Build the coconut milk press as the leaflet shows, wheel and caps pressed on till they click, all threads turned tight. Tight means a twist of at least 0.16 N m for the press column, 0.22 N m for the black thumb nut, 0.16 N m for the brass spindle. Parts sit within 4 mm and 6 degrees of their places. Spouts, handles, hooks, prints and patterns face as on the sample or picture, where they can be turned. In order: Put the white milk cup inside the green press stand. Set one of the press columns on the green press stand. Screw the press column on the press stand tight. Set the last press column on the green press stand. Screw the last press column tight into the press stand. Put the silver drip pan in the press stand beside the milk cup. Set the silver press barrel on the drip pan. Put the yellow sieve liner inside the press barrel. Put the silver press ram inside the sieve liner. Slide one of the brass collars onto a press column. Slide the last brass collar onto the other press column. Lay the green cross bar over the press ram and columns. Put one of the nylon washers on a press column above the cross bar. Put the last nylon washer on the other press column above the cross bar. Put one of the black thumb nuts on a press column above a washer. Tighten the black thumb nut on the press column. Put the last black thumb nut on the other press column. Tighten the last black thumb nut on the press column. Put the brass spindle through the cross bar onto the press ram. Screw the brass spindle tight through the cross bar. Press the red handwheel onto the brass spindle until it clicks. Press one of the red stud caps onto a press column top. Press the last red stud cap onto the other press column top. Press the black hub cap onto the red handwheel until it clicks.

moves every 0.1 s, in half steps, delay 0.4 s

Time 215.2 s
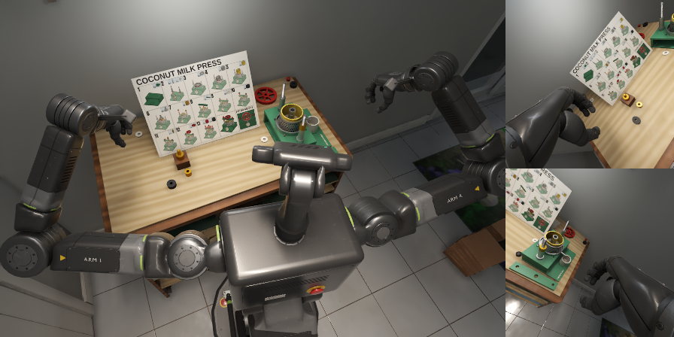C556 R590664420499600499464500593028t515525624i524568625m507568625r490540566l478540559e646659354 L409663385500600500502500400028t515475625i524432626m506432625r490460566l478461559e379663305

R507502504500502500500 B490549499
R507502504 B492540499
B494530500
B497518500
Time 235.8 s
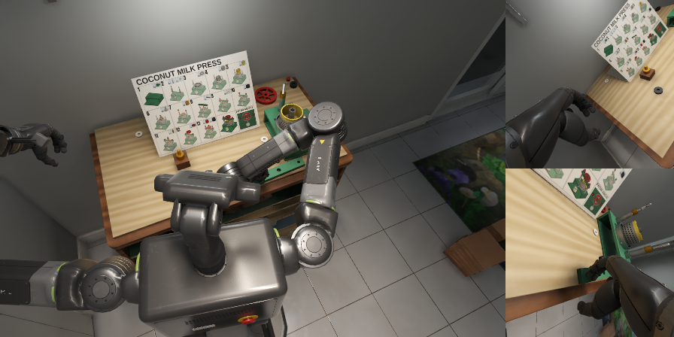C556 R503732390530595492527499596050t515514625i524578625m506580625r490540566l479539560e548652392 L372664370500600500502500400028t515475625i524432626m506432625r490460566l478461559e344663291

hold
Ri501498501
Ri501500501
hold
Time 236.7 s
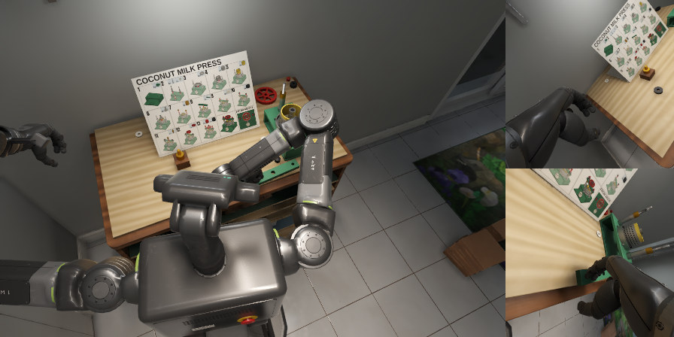C556 R501732388530595492527500596048t515514625i525575626m506580625r490540566l479539560e546652392 L372664370500600500502500400028t515475625i524432626m506432625r490460566l478461559e344663291

R550486542501492503500
R551494540502480508500e597512474
R538496530502470513500
R526498518502464515500
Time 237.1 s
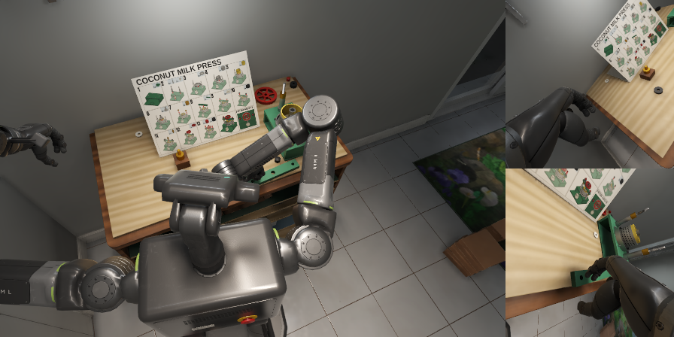C556 R502728390530595492527500596050t515514625i524578626m506580625r490540566l479539560e548646390 L372664370500600500502500400028t515475625i524432626m506432625r490460566l478461559e344663291

R520498514501462517500
R521498512500462516500
R522498513500462516500
R523500516499462518500
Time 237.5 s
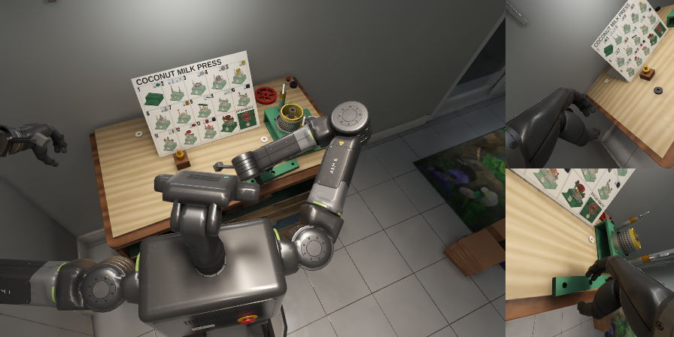C556 R512727398524597497510501600050t515514625i524579626m506580625r490540566l479539560e573647382 L372664370500600500502500400028t515475625i524432626m506432625r490460566l478461559e344663291

R523502516497462517500e585556428
R524502519495464516500e569558432
R524504519495468513500e552538440
R520508517498478508500
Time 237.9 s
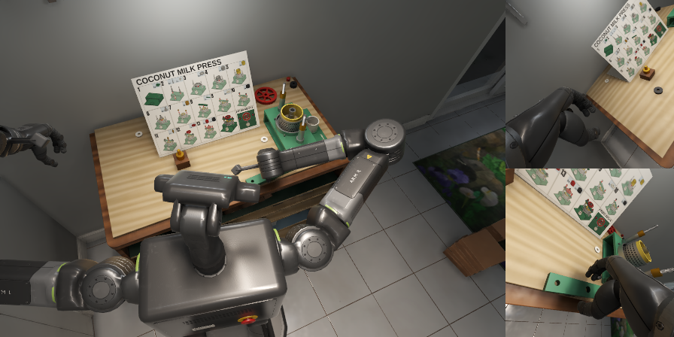C556 R515727401513599502485500599050t515514625i524579626m506580625r490540566l479539560e588652372 L372664370501600500502500400028t515475625i524432626m506432625r490460566l478461559e344663291

R513512513500490504500
R508510507
R505506503
R502500501
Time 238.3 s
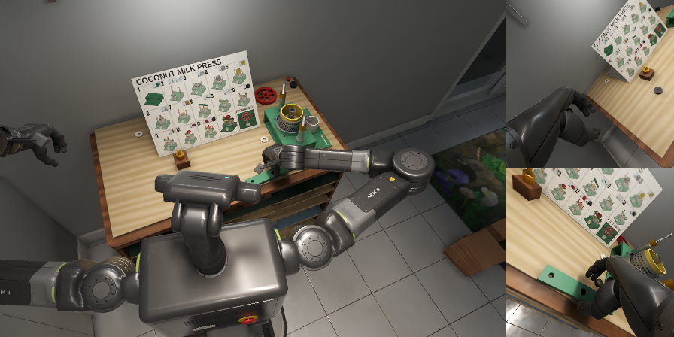C556 R520728405501600500457500590050t515514625i524579626m506580625r490540566l479539560e604663356 L373664370500600500502500400028t515475625i524432626m506432625r490460566l478461559e344663291

hold
hold
hold
hold
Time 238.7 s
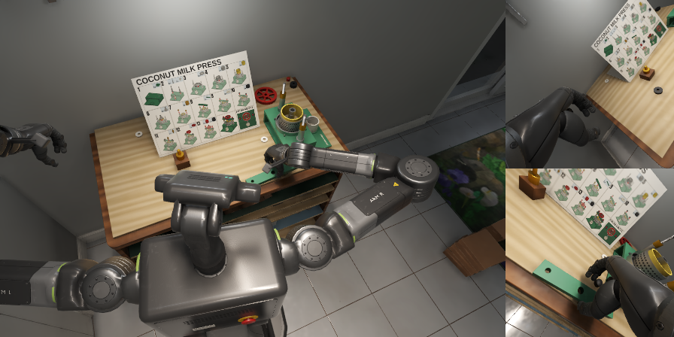C556 R522730406500600500455500589050t515514625i524579626m506580625r490540566l479539560e605664355 L372664370500600500502500400028t515475625i524432626m506432625r490460566l478461559e344663291

hold
R499500502
hold
hold
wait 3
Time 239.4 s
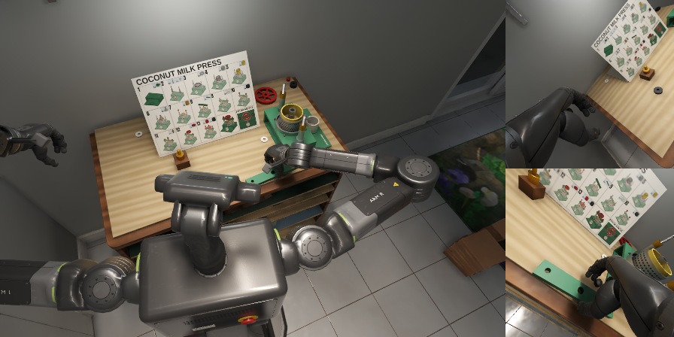C556 R521729406500600500455500589050t515514625i524579626m506580625r490540566l479539560e604664355 L372664370500600500502500400028t515475625i524432626m506432625r490460566l478461559e344663291

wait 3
R498504499500498500500
R498512496
R498520496
R498524496498500499500
R498522499e500512507
R500516500e502516504
R502508501
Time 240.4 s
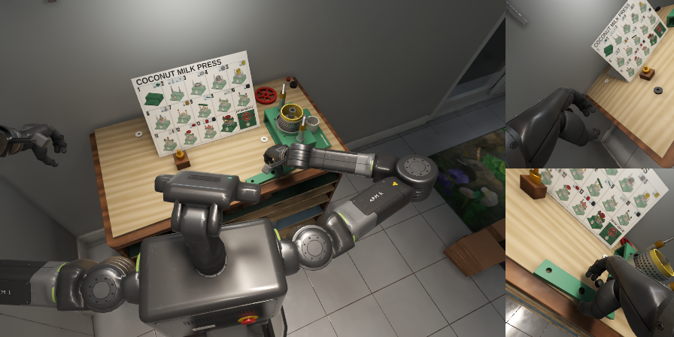C556 R521731406500600500454500589050t515514625i524579626m506580625r490540566l479539560e604664356 L372664370500600500502500400028t515475625i524432626m506432625r490460566l478461559e344663291

hold
hold
hold
hold
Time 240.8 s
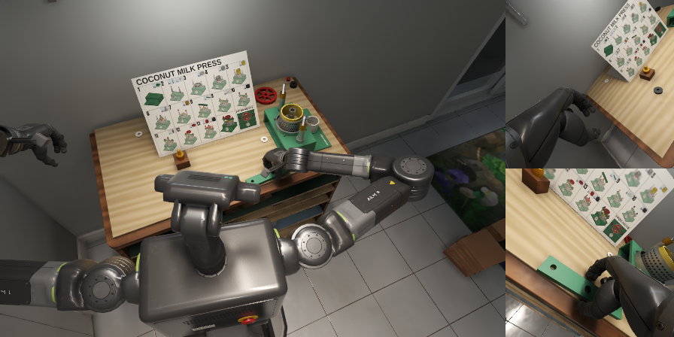C556 R521736406500600499454501589050t515514625i524579626m506580625r490540566l479539560e604667357 L372664370500600500502500400028t515475625i524432626m506432625r490460566l478461559e344663291

R502500501t500505500i500495500m500495500
R502502501
Rt500505500i500495500m500495500
Rt500505500i500494500m500495500
Rt500505500i500494500m500495500
Ri500494500m500495500
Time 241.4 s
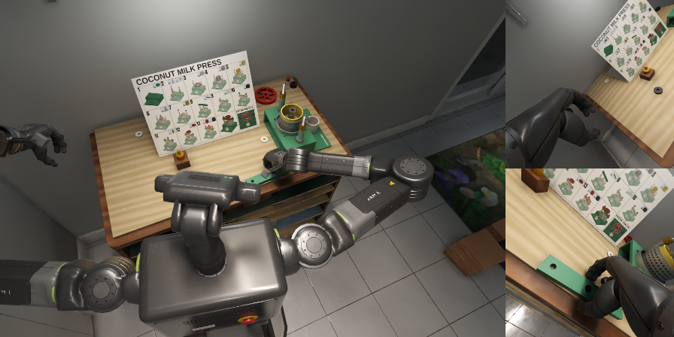C556 R521736406500600499454501589044t515517625i524575626m506576625r490540566l479539560e604667357 L372664370500600500502500400028t515475625i524432626m506432625r490460566l478461559e344663291

Rt500505500i500499500m500495500
Rt500502500i500498500m500499500
Rt501511497i499493498m500495498r500500499l500500499
Rt502520494i499488497m500491496r500500497l501500497
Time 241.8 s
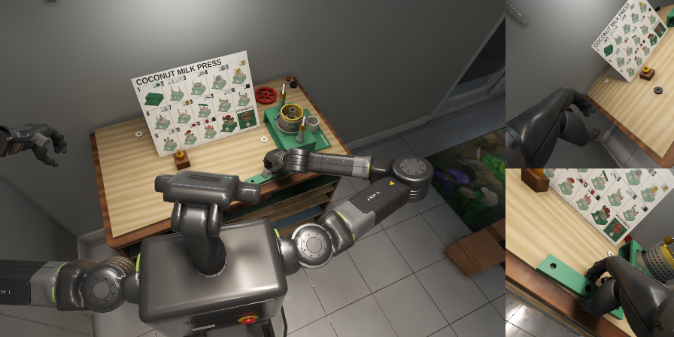C556 R521736406500600500454501589034t515521625i524570626m506570626r490540566l479539560e604667357 L372664370500600500502500400028t515475625i524432626m506432625r490460566l478461559e344663291

Rt503527492i498485496m499488495
Rr500500497
R501496498m499488496r500500497l501500497
R501492498
R500482500r500500497
R500468500r500500497l500500498
R492444493502504501500
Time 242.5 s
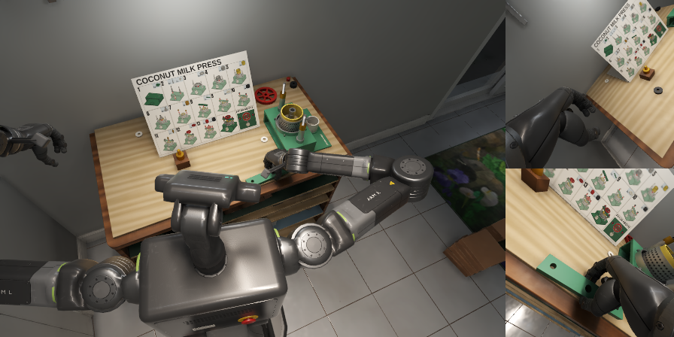C556 R521736406500600499454501589030t515524624i523569626m506569625r490540563l479539557e604667357 L372664370500600500502500400028t515475625i524432626m506432625r490460566l478461559e344663291

R487418483502512501500
R482400475500530500500t502526492r500501498l500501498
R480396472500544500500e469444528
R483406478500548500500e462436533
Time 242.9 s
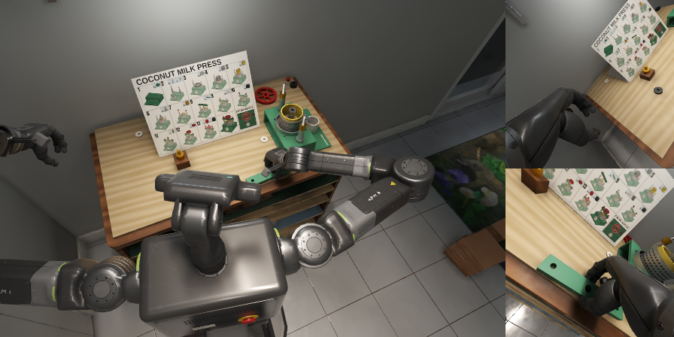C556 R521734406500600499455501589031t515523624i523569626m506569625r490540560l479539554e604666357 L372664370500600500502500400028t515475625i524432626m506432625r490460566l478461559e344663291

R492416493500548500500r499501499l500501499e462440528
R503428511500546500500
R512438531498544499500
R521442550498548499500r500502499l500501500
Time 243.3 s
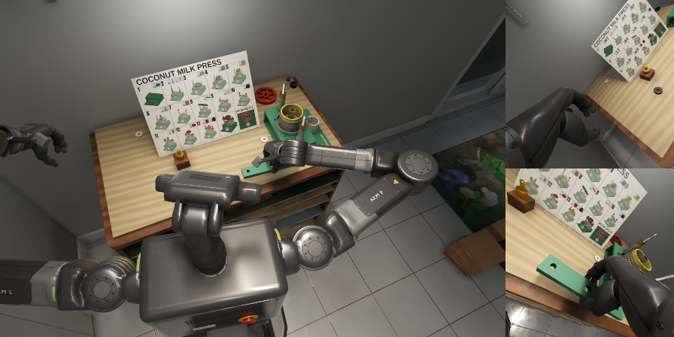C556 R517713400499600500477500597031t515523624i523569626m506569625r491541557l479540552e600656360 L372664370500600500502500400028t515475625i524432626m506432625r490460566l478461559e344663291

R526442565501554498500
R530442579501562498500e457462525
R534442588500566500500e451462527
R535446589502568501500e449468527
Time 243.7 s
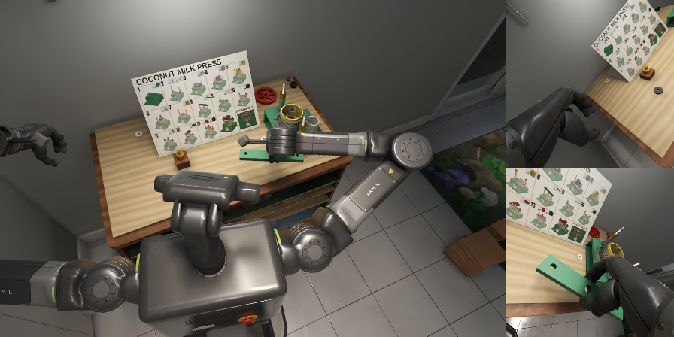C556 R518699404499600499512501599031t515523624i523569626m506569625r490541556l478541551e593647365 L372664370500600500502500400028t515475625i524432626m506432625r490460566l478461559e344663291

R536448587503568499500e442472531
R537450590501566498500e433466530
R538452588501562498500e428464527
R535458582503548499500e433476525
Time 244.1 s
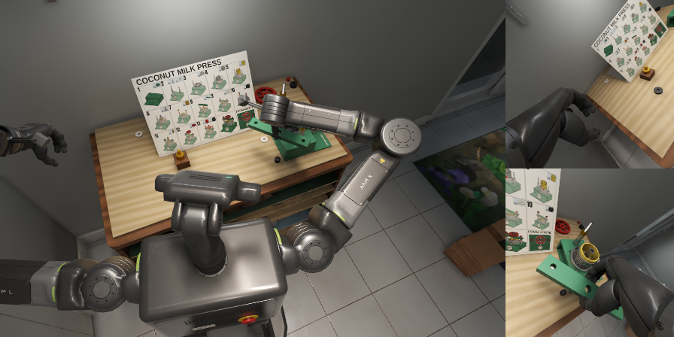C556 R524689419499600499550501586031t514523624i523569626m506569625r490543556l478542551e586641369 L372664370500600500502500400028t515475625i524432626m506432625r490460566l478461559e344663291

R531470572503534499500e446492524
R527490556501520498500e462504521
R520506540501508498500e476510516
R511516521e492512509
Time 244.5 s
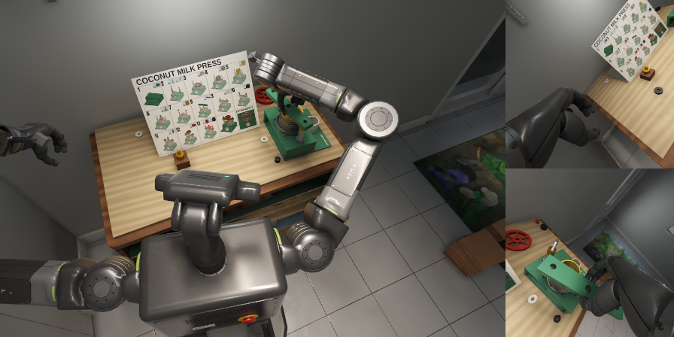C556 R532680439500600500585501552031t514523624i523569626m506569625r490543556l478542551e572635376 L372664370500600500502500400028t515475625i524432626m506432625r490460566l478461559e344663291

R504518505e502510504
R502508497502500501500e504504500
R502498497
hold
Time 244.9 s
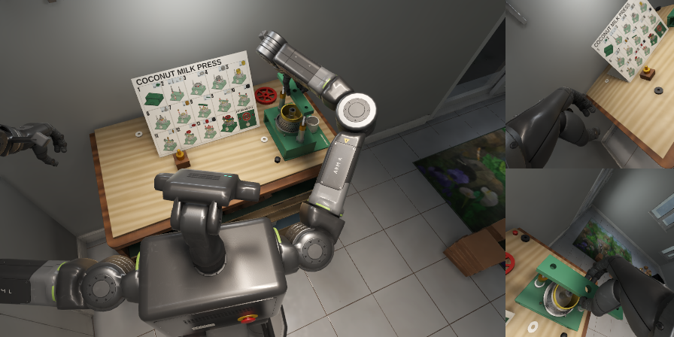C556 R537679452500600500593500537030t515523624i523569626m506569625r490543556l478542551e563636381 L372664370500600500502500400028t515475625i524432626m506432625r490460566l478461559e344663291

hold
hold
hold
hold
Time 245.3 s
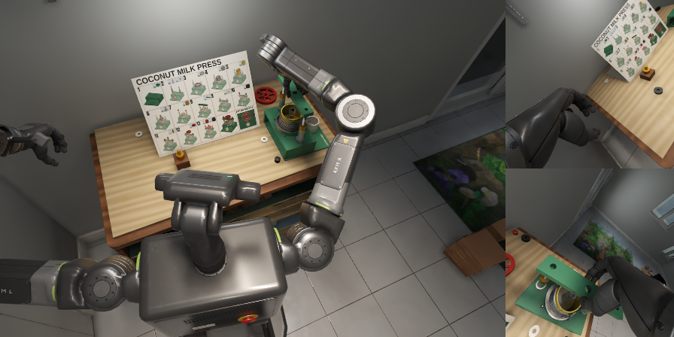C556 R538681453500600500593500537031t514523624i523569626m506569625r490543556l478542551e564637381 L372664370500600500502500400028t515475625i524432626m506432625r490460566l478461559e344663291

R501492494
hold
R503492495
hold
hold
